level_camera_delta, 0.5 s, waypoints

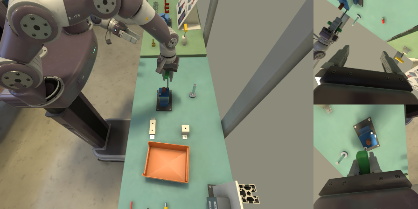R 24 575 520, 0 100 0, -96 0 27, 24. L -145 504 753, 86 43 -27, 7 42 90, 94. Base. Camera 1602, -5 85 53, 100 6 0

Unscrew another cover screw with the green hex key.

R500500500500626500476 L500500499 B500500500
